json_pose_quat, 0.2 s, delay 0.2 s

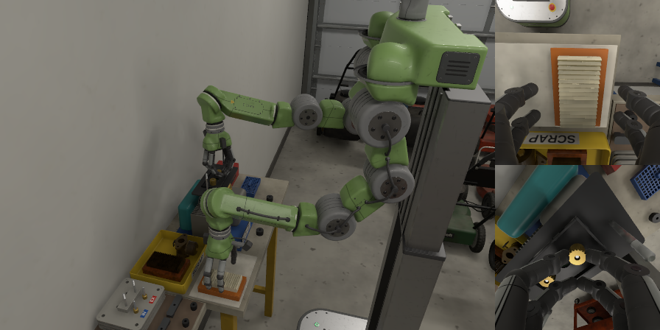R 539 -10 1075, -12 10 -99, -67 -74 1, 14, tips 18 -15 146, 18 15 146, -18 6 144, -18 -7 143. L 439 288 924, 0 0 -100, 1 100 0, 95, tips 19 56 147, 18 -55 147, -18 -55 147, -18 55 147. Base. Camera 156 1040 1771, 23 -83 -51, -96 -27 0
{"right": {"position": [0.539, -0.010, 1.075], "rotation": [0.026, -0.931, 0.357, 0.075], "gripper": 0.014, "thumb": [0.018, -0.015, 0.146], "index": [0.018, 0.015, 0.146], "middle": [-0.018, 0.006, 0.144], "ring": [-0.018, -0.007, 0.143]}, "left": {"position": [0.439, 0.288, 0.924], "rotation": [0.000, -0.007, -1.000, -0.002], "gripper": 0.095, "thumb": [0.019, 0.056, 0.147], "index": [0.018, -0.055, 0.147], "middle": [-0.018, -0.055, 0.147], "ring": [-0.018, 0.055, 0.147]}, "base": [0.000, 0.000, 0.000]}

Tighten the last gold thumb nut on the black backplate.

{"right": {"position": [0.553, -0.005, 1.075], "rotation": [0.059, -0.646, 0.759, 0.051], "gripper": 0.000, "thumb": [0.018, 0.004, 0.137], "index": [0.018, -0.011, 0.133], "middle": [-0.018, -0.011, 0.134], "ring": [-0.018, 0.011, 0.134]}, "left": {"position": [0.439, 0.287, 0.924], "middle": [-0.018, -0.056, 0.147]}}
